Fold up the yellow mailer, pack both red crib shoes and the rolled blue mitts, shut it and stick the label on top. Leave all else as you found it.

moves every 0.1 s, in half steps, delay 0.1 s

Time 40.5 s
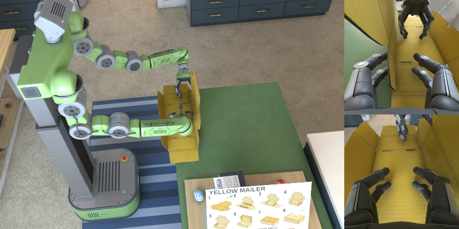C551 R495878557494565576600500508051t519466647i518533647m482533646r482467647e423823502 L503875596508550414400501492050t518533647i518467647m482471646r482533647e429831620

L491500534532502502500m500497501
L489498524538504500500m500496501
L485494509545506498500
L484492498548508497500i500504500
Rm500503501 L483490489548508497500i500502500
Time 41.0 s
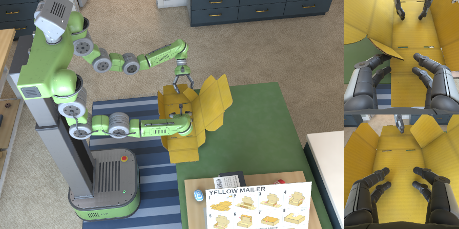C551 R495878557494565576600500508051t519466647i518533647m482533646r482467647e423823502 L500874602506575435400503495045t518533647i518471645m482468647r482533647e425833616

L485490483548506494500i500500501
L487492474547502492500i500499501
L489494463547498489500i500498501
Rr500506500 L490496454540498488500i500498500
L497500449530498491500i500498500
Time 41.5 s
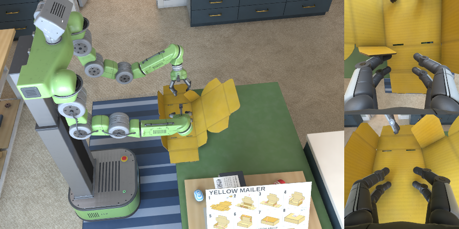C551 R495878557494565576600500508051t519466647i518533647m482533647r482467647e423823502 L496872595513596477401513500047t518533647i518470647m482467647r482533647e416839601

L505506448517500495500i500498500
Rm500503501 L511512450
L519518459500502500500i500498500
L525522466
Rm500503501 L525524471
